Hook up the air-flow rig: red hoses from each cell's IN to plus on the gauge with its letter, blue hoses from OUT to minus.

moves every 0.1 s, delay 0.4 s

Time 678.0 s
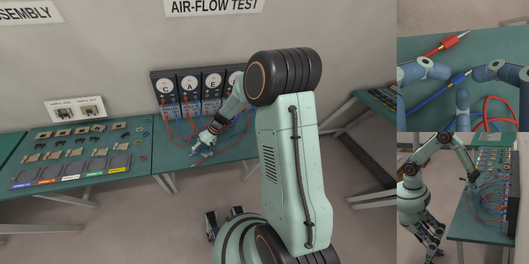C554 R500658337451579463417469546027t500476632i517510632m483510632e539535314 E490554

R497504503501505501500t500502499i497498498m503498498
R493507506501510501500t500501500i499500500m500499500
R490510508501515501500t500502499i497499498m503499498
R490512508501517501500t500503499i496498498m504498498
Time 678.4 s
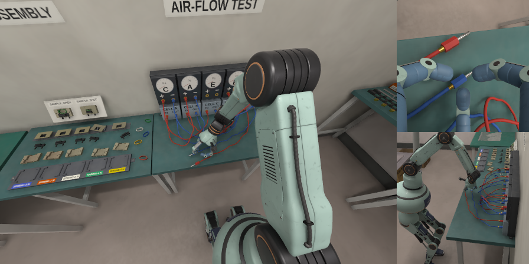C554 R500658337450578463417469546026t500479633i518511633m482511633e539536314 E490554

R494514505501514500500t500501500i499499500m501500500
R497515503500510499500t500500501i502501502m499501502
R499514501499505499500
R499512501i502501501
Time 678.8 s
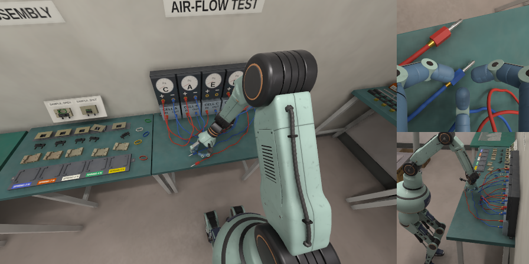C554 R496662340444578472426468559022t500480632i516510632m484509631e539537315 E490554

R500507501499500500500
Rt500505501i496497500m504497500
hold
hold
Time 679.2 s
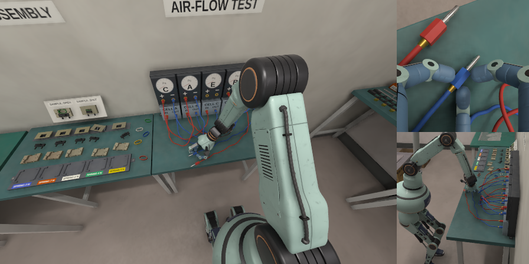C554 R494668341441578479434468568022t500481632i516510633m484510633e538540318 E490554

Rt500505500i495498500m504496500
Rt500500499i495498500m499498500
Ri495498500
Rt500501499i499499499m501497499
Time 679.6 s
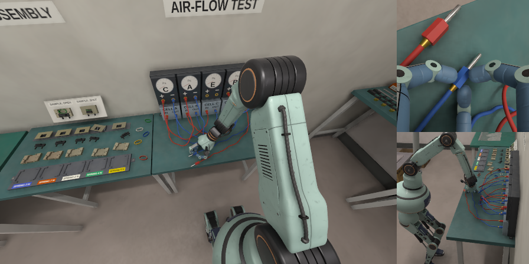C554 R495668341442578478434470569015t500484633i514508633m487509633e538541318 E490554

Rt500504498i497498497m504496497
R499504500t500505498i495498497m505496497
hold
hold
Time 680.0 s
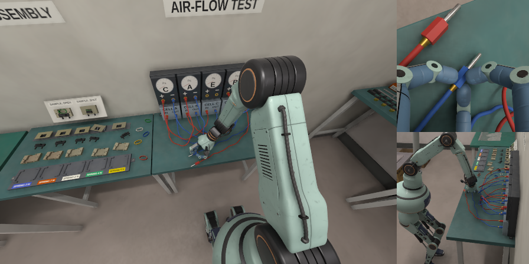C554 R495668341442578479434469568012t500485632i511506633m488508633e538541319 E490554

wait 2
R499501500
R499497500
R499492500
R499488499t500503498i500500501m503496497
R500491499
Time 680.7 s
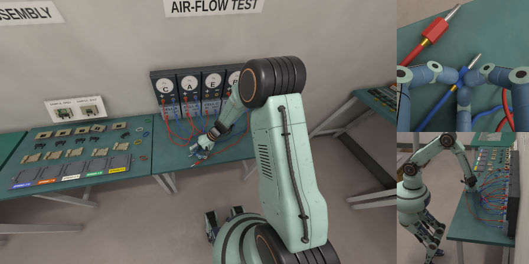C554 R495668341442578479434469568010t500485632i508505630m489508633e538541319 E490554

R500497500
hold
hold
R505492502501501499500t500504498i499499499m505496497
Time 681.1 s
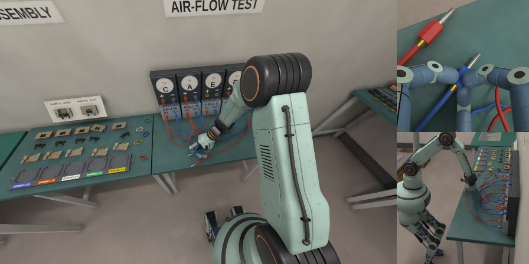C554 R494665341441578479434469568009t500486633i507504630m488508633e538539317 E490554

R509483505502503497500t500506497i497498498m507494495
R511479507501506494500
R511480508500508490500t500506496i497498498
R511481509500510487500m507494494
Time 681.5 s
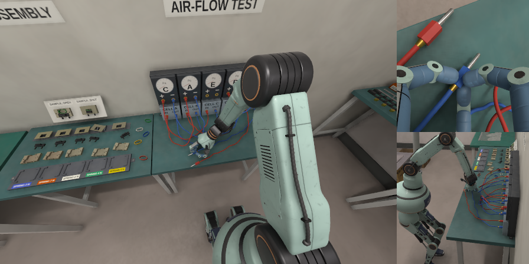C554 R495664341441578478434469568009t500485633i507505631m488508633e538538316 E490554

R510482511501511487500
R509484511501512488500i499499500
R508486511502513488500
R508487512503514488500t500506496m507493494
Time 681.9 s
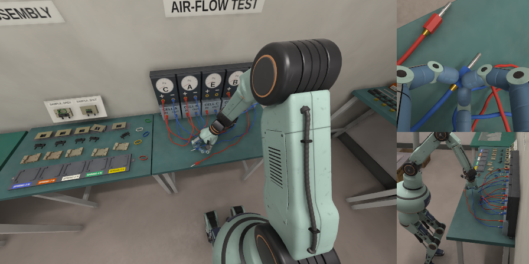C554 R500656344449585485437476574007t500486633i506504629m489508633e540531310 E490554

R507487511503514490500i500500502
R507488510504514491500
R507489510505515492500
R506489510505516494500
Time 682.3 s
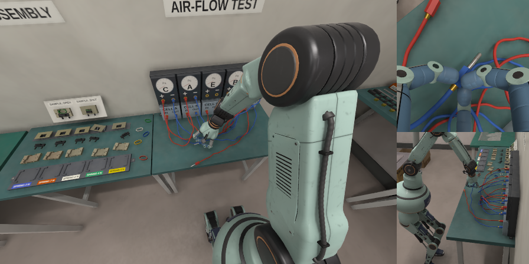C554 R504650349464593495449485584007t500486633i505503628m489509633e540524302 E490554

R507489510506516495500
R508490510506516496500i501501502m508492493
R507490511507516497500
R507490511507517498500
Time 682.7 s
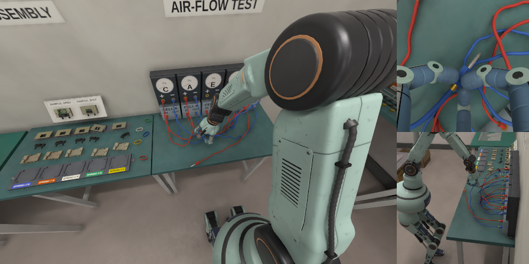C554 R508645354476597508466485593007t500486633i505503629m489509634e539519295 E490554

R508490510507517500500
R508491510507516501500
R508492511507516502500
R508492511507516504500
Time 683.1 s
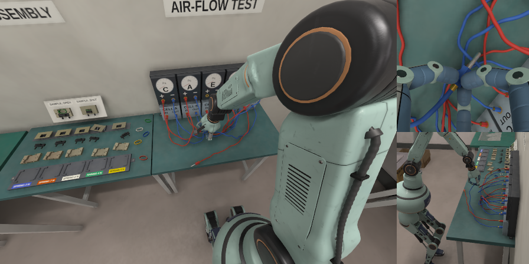C554 R511640359485597521489477597007t500486633i505503629m489508634e539516291 E490554

R509492511507516505500
R509492512506516506500
R509492512506515507500
R509493513506515508500t500507495i502501503m507491492
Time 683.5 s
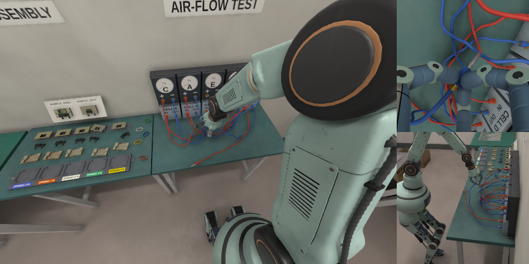C554 R515636364490593534512467594007t500486633i505503629m489508634e540514287 E490554

R509493514506515509500
R510493514505514509500
R511493515505514509500
R513493517505514510500
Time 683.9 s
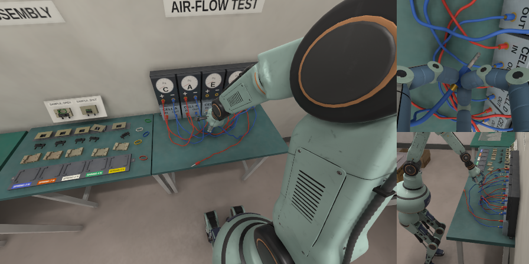C554 R519633370491589545537461584007t500486633i505503629m489508634e541513286 E490554

R513494518504514510500i499500501m508491491
R514495520504513511500i500500501m508491492
R516495523504512511500
R518496533504509507500
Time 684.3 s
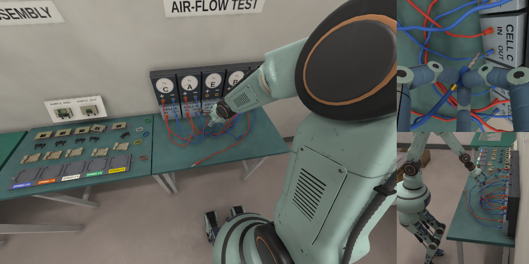C554 R523630377489584554559462571008t500486633i507504630m489508634e543513286 E490554

R518496543504506503500
R513500545504503501500i499500500m508491491
R505503540504501500500t500508494i498500500m509490491
R500504532i497499499m510489490
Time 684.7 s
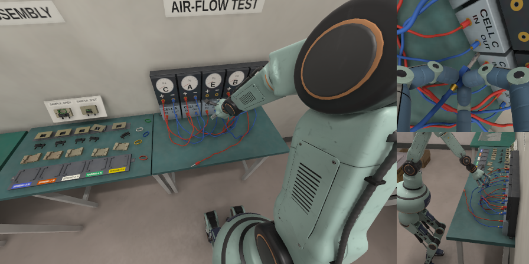C554 R529628386488578562577468556008t500486633i507504631m489508634e545515289 E490554

R498504524502500500500t500509493i496499498m510489489
R498502514t500508494i498499500m509490491
Rt500507494i500500501m508491491
Rt500507495m507491492
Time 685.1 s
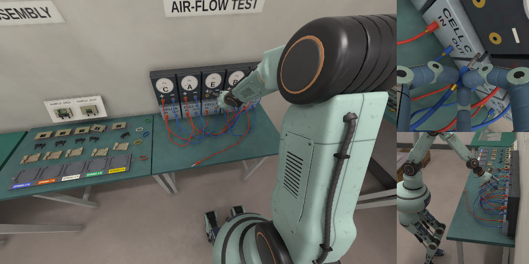C554 R533629404490574566579466550008t500486633i507504631m489508634e545521299 E490554

Rm508491492
hold
hold
R499500503499502500500
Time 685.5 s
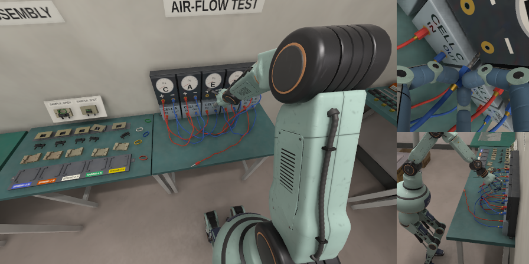C554 R533629409490573567579465550008t500486633i506504630m489508633e545524304 E490554

R499500505499505501500
R499500506498506502500
R500500505498506502500
R499500506497506503500
R499500506497505504500
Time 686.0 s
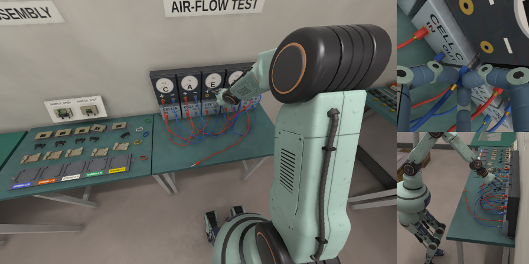C554 R533629409491574567580465549008t500486633i506504630m489508633e545525304 E490554

R499500506497502504500e501503505
R499499508t500508494i501500502m508490491e501506501
R497499504
R497489506
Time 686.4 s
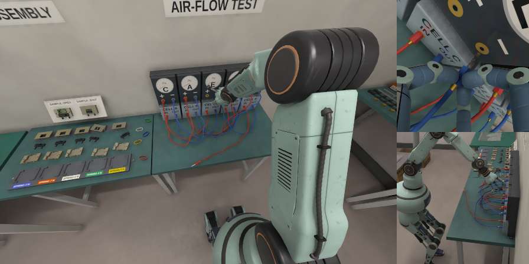C554 R533629412495575566585469542008t500486633i506504630m489508633e544526305 E490554

R499501506505499500500t500507495m508491492
R499503504511499499500
R500500501515498500500
R500499501515497501500
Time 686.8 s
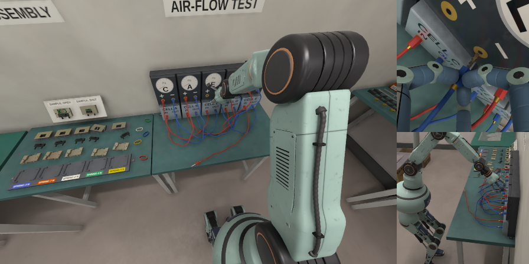C554 R531629414492577564587474542008t500486633i507504631m488508633e544527307 E490554

R499500502515497501500t500506496i496498496m507492493
R499501503515498501500i497498496m506493494
R499500503515497502500m507493494
R500500503514497503500t500508495i499499500m509492493
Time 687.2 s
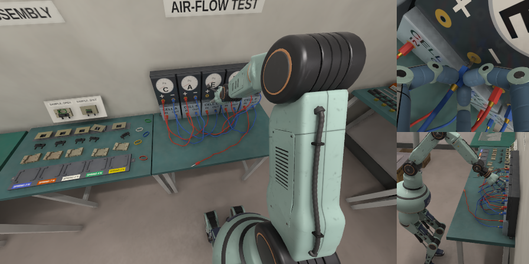C554 R531630416492567574586468539009t500486633i508505632m489508633e544528307 E490554

R500500504509498502500i497498498m510491492
R499500505t500509494m511490491
R499499504502500500500
R499500504501500500500i498499499
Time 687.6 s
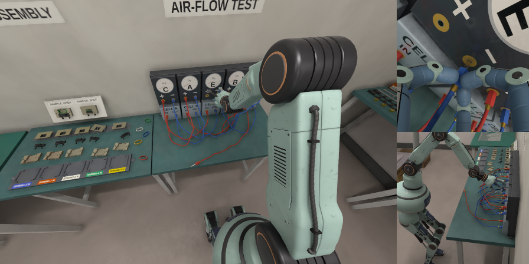C554 R531629416487550586585461535007t500486633i505503628m488508633e544530310 E490554

hold
hold
hold
R499499504t500513491i493496495m516487485
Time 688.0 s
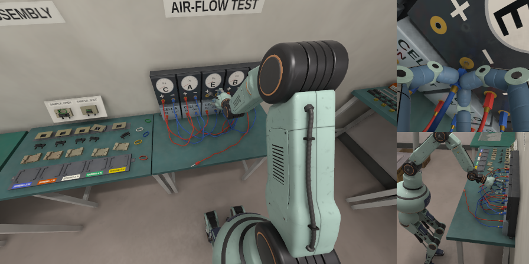C554 R531629417485542589585460534007t500486633i504503628m488509633e544532312 E490554

R499499506t500514490i491495493m518486483
R499500507t500515489m518486482
R498500508
R499499507
R499499505
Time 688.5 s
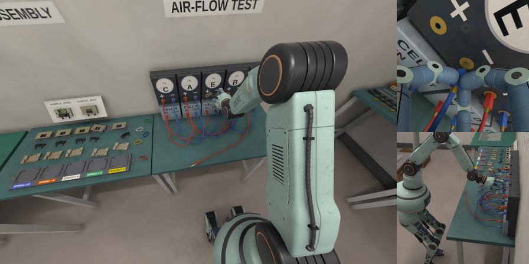C554 R531629417485542589585460534007t500486633i504502628m488509633e544532312 E490554

hold
hold
Ri493496495
hold
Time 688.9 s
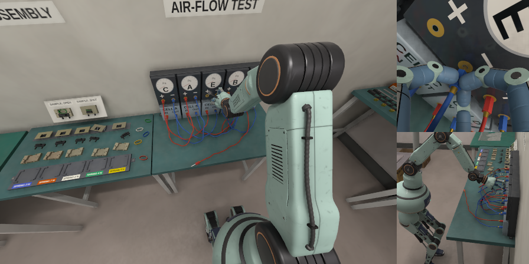C554 R531629419485542589585460534006t500486633i504502627m487508633e544533313 E490554

Ri493497497
R500500500
hold
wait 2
R500500502t500511492i496498499m514489488
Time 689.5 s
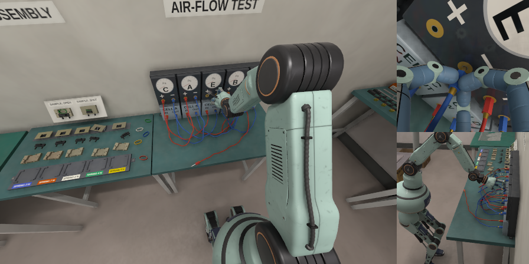C554 R530629419485542589585460534006t500486633i503502626m487508633e544533313 E490554

R500500503t500503498i499499500m504497497
R500501501503500501500t500499500i501501500m499501500
R501502497505499501500t500496500i503502500m497502500
R502503491505498501500t500494500i507504501m495503500
R503504486505499502500t500494500i510506504m494502500
R503502489t500497500i510506505m497500500
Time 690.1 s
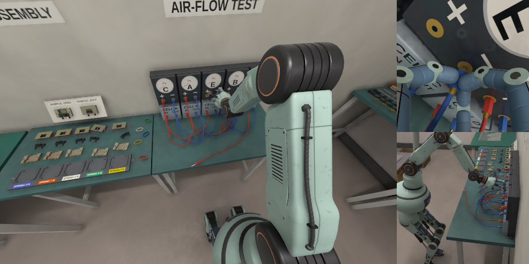C554 R530629419485542589585460534006t500486633i503502626m487508633e544533313 E490554

Rt500500499m499499499
Ri505503503m501499499
Rt500507499i498499502m505497499
Rt500506500
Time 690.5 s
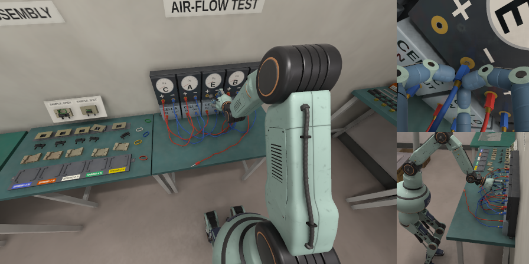C554 R531630416482535592586460532017t500480633i508505627m484511633e545534313 E490554

hold
Rt500504500i496497500m504498500
Rt500504500i496497500m504498500
Rt500504500i496497500m504498500
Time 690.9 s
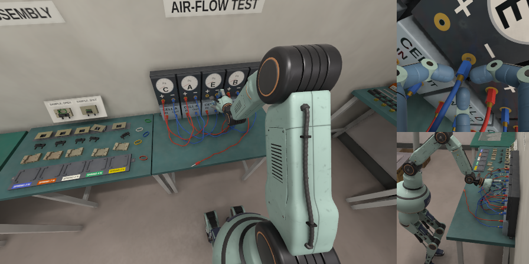C554 R531630415482535592586460532021t500481632i515509632m483510633e545534313 E490554

Rt500504500i496498500m504497500
R500500500t500504500i495498500m504497500
Rt500499500i495498500m505497500
Ri495497500m500499500
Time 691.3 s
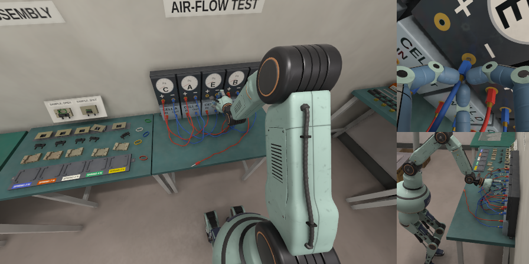C554 R531630415482535592586460532010t500487632i511506633m488507633e545534313 E490554

Rt500505497i495497496m506496495
hold
hold
hold
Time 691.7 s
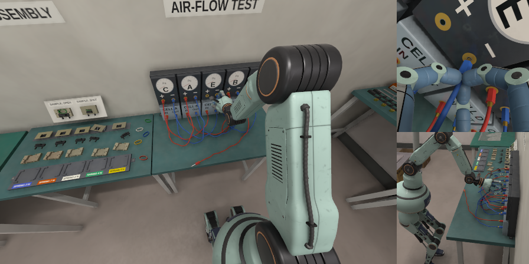C554 R531630414482535592586460532003t500489633i506504633m490506634e545534313 E490554

Rt500505497i495497496m507496495
Rt500506497
R500501502t500506496i494496495m508495494
R500501504t500507496i493496495m509494494
R499500507i492495494m510494493
R498500510t500508495m510494492
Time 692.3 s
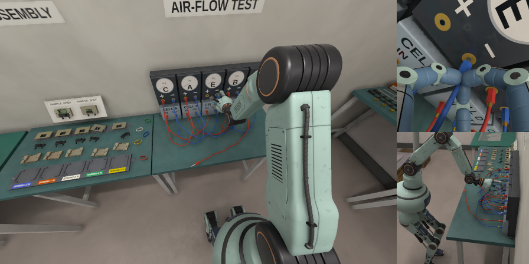C554 R531630414482534592586460532002t500489633i505503632m491506633e545534313 E490554

R498500514i491495494m511493492
R498501516t500509494i491494493m512493491
R497501519
R496501522t500511494i490494494m514493491
R496500524
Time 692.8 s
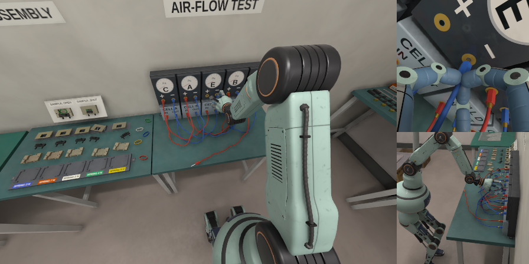C554 R531630416482535592586460532003t500489633i505503631m490506633e545534314 E490554

R497502518t500512494i490494493m515492490
Rt500513494i489494493m516491490
R498502516
Rt500514493i488493492m517490488
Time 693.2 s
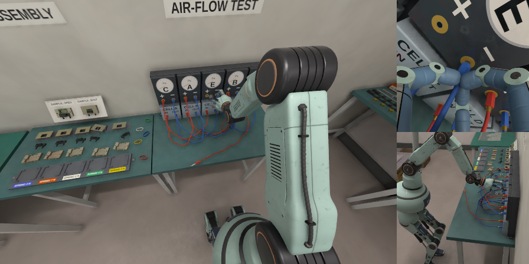C554 R531630419482535592586460532003t500488632i504502629m489506632e545535316 E490554

R498502515i487492491
R499502512t500515492m518490487
R499502508i486492490
R500502505t500512494i489494493m516491490
R501502502t500510495i491495495m513492492
R501502498t500509495i493495495m512493492
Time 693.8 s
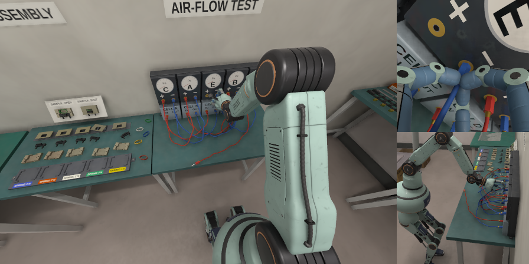C554 R530630420482535592586460532003t500488631i504502629m489506632e545535316 E490554

R502502496t500508495i494496496m510494493
R502502495t500507495i495497496m509494493
Rt500506496i495497497m508495494
Rt500502496i500500498m504497495
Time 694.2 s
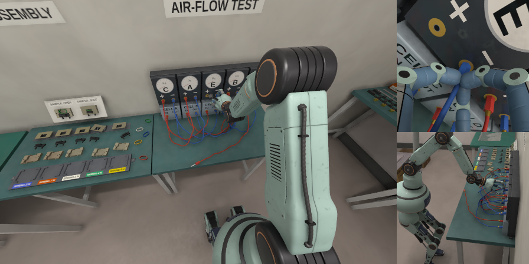C554 R531630418482535592586460532002t500489633i504503630m490506633e545535315 E490554

Rt500495499i508504501m496501498
Rt500490499i513508501m491504499
R501501497t500489500i513508502m489505500
Rm492504501
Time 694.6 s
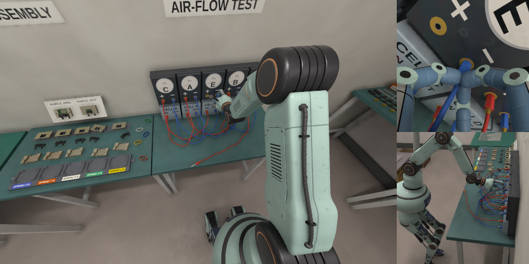C554 R531630417482534592586460532002t500489634i504503631m491506634e545534314 E490554

Rt500497500
Rm499501500
Rt500501500
hold
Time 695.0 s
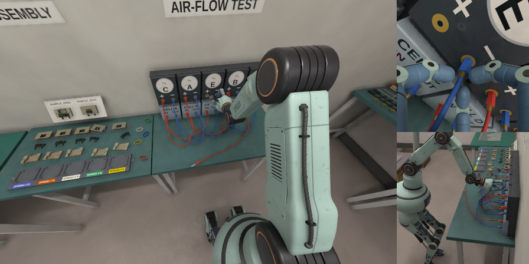C554 R531630416482535592586460532023t500480633i516509632m483510632e545534314 E490554

hold
R500498498
R500495496
R501488495501500500500
R501480492502499499500
R502472486502497498500
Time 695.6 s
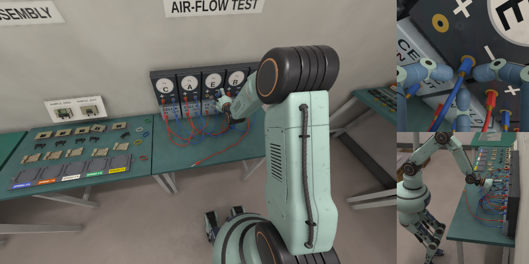C554 R531630416482535592586460532027t500479633i518511632m481511632e545534314 E490554

R502470478502494497500
R498484468499489495500
R492501461496486493500
R490511460495484492500
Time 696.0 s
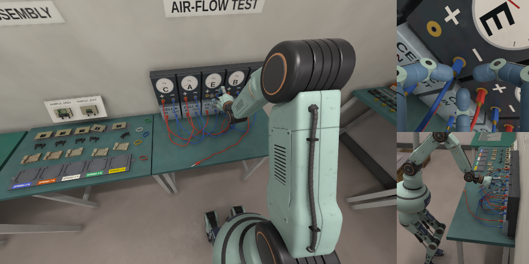C554 R531624413482533593585458532027t500479633i518511632m481511632e545531310 E490554

R490513462495483492500
R491513466495483493500
R491513467495482493500
R491512469495482493500
